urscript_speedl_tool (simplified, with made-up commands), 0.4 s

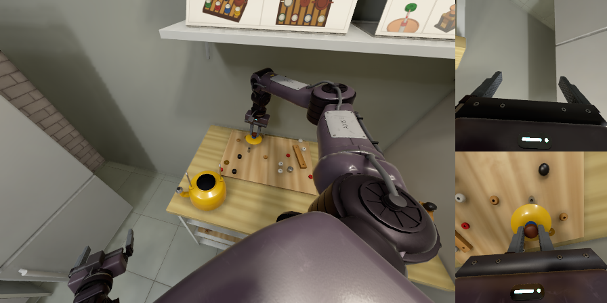R 143 538 609, 0 100 0, -91 0 42, 25. L -382 562 109, -43 47 77, -89 -9 -44, 110. Base. Head -35 48. Camera 647, 0 75 67, 100 0 0

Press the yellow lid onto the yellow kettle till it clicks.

right: speedl(in_tool([0.068, 0.088, -0.017, 0.00, 0.00, -0.71]), a=5)
right: rq_move(255)
left: speedl(in_tool([0.000, 0.000, 0.000, 0.00, 0.00, 0.00]), a=5)
left: rq_move(0)
set_base([0.000, 0.000, 0.000])
set_head([0.00, 0.00])
